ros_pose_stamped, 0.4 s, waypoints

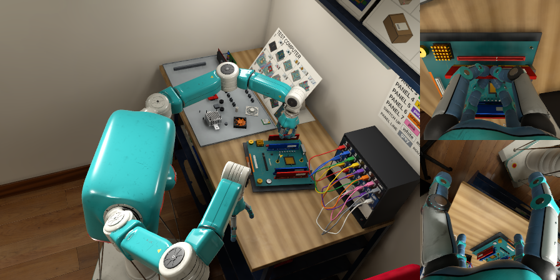R 367 -176 242, 0 -1 -100, -24 97 -1, 126, tips 0 -73 123, 72 0 123, 0 72 123, -72 0 123. L 584 349 103, -2 1 -100, 56 83 -1, 6, tips 0 9 123, 9 0 122, 0 -10 123, -10 0 123. Base. Camera 312 -854 1326, -2 68 -73, 99 9 5
right_pose: {position: {x: 0.3672, y: -0.1763, z: 0.2416}, orientation: {x: -0.120, y: 0.993, z: -0.003, w: 0.000}}
right_gripper: {position: 0.1261}
right_thumb: {thumb_x: 0.0000, thumb_y: -0.0726, thumb_z: 0.1232}
right_index: {index_x: 0.0724, index_y: 0.0000, index_z: 0.1233}
right_middle: {middle_x: 0.0000, middle_y: 0.0724, middle_z: 0.1233}
right_ring: {ring_x: -0.0724, ring_y: 0.0000, ring_z: 0.1233}
left_pose: {position: {x: 0.5843, y: 0.3495, z: 0.1031}, orientation: {x: -0.294, y: -0.956, z: 0.000, w: 0.009}}
left_gripper: {position: 0.0060}
left_thumb: {thumb_x: 0.0000, thumb_y: 0.0090, thumb_z: 0.1227}
left_index: {index_x: 0.0094, index_y: 0.0000, index_z: 0.1224}
left_middle: {middle_x: 0.0000, middle_y: -0.0103, middle_z: 0.1231}
left_ring: {ring_x: -0.0105, ring_y: 0.0000, ring_z: 0.1228}
base: {forward: 0.0000, left: 0.0000, turn_left: 0.000}

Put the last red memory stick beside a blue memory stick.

right_pose: {position: {x: 0.3672, y: -0.1765, z: 0.2415}, orientation: {x: -0.119, y: 0.993, z: -0.003, w: 0.000}}
right_ring: {ring_x: -0.0723, ring_y: 0.0000, ring_z: 0.1233}
left_pose: {position: {x: 0.5842, y: 0.3495, z: 0.0841}, orientation: {x: -0.294, y: -0.956, z: 0.000, w: 0.008}}
left_gripper: {position: 0.0000}
left_thumb: {thumb_x: 0.0000, thumb_y: -0.0088, thumb_z: 0.1113}
left_index: {index_x: -0.0142, index_y: 0.0000, index_z: 0.1058}
left_middle: {middle_x: -0.0010, middle_y: 0.0157, middle_z: 0.1061}
left_ring: {ring_x: 0.0140, ring_y: 0.0000, ring_z: 0.1057}
base: {forward: -0.0002, left: 0.0000, turn_left: 0.000}
